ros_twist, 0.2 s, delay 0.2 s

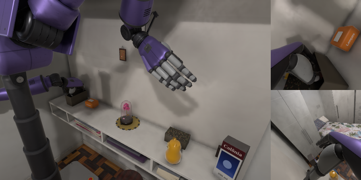R 479 -748 561, 52 -64 -57, -82 -57 -12, 168, tips 26 -19 216, 37 182 218, 7 183 219, -22 184 213, -49 181 180. L 571 307 72, 26 39 -89, -96 16 -21, 26, tips 28 -47 218, 26 -119 220, 11 -79 110, -18 -75 98, -39 -73 89. Camera -253 -969 800, 74 51 -43, 57 -82 1

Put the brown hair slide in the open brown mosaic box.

right_twist: {linear: {x: -0.001, y: 0.000, z: 0.000}, angular: {x: 0.00, y: 0.00, z: 0.00}}
right_gripper: {position: 0.168}
right_thumb: {thumb_x: 0.000, thumb_y: 0.000, thumb_z: 0.000}
right_index: {index_x: 0.000, index_y: 0.000, index_z: 0.000}
right_middle: {middle_x: 0.000, middle_y: 0.000, middle_z: 0.000}
right_ring: {ring_x: 0.000, ring_y: 0.000, ring_z: 0.000}
right_little: {little_x: 0.000, little_y: 0.000, little_z: 0.000}
left_twist: {linear: {x: -0.001, y: 0.000, z: 0.000}, angular: {x: 0.00, y: 0.00, z: 0.00}}
left_gripper: {position: 0.011}
left_thumb: {thumb_x: 0.000, thumb_y: 0.000, thumb_z: 0.000}
left_index: {index_x: 0.000, index_y: 0.000, index_z: 0.000}
left_middle: {middle_x: 0.000, middle_y: 0.000, middle_z: 0.000}
left_ring: {ring_x: 0.000, ring_y: 0.000, ring_z: 0.000}
left_little: {little_x: 0.000, little_y: 0.000, little_z: 0.000}
